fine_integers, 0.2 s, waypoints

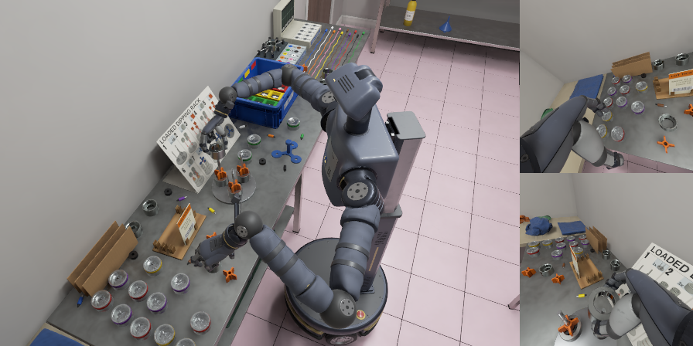R 535 -229 223, -17 50 -85, 96 29 -2, 56, tips 15 10 125, 23 80 125, 6 81 125, -10 43 56, -22 41 51. L 519 330 310, 1 -10 -100, -99 -11 0, 80, tips 15 1 125, 24 -94 125, 6 -94 126, -10 -40 66, -21 -39 59. Base. Camera 387 911 1305, -1 -67 -74, -100 6 -4
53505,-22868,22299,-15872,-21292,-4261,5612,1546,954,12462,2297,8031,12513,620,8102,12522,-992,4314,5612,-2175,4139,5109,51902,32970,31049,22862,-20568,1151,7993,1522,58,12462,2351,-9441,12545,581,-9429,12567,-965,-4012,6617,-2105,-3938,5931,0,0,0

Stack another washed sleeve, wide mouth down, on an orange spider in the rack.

53480,-22877,18079,-15886,-21751,-4123,4098,1813,4142,11858,2115,6374,12233,644,6303,12043,-1009,4301,5582,-2107,4053,5195,51902,32928,31066,22864,-20564,1160,8025,1527,143,12463,2348,-9437,12548,577,-9447,12568,-972,-4009,6593,-2150,-3933,5889,11,0,1
